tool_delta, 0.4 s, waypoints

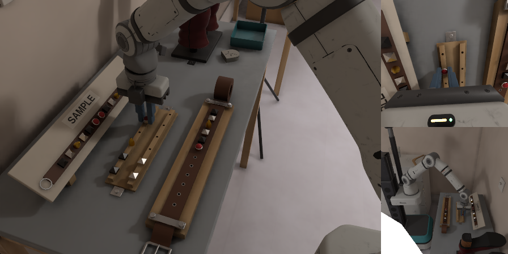R -105 555 608, 0 100 1, 94 1 -33, 15. Camera 586, 1 70 72, 100 -1 0

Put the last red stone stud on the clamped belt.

R496508479500500500485
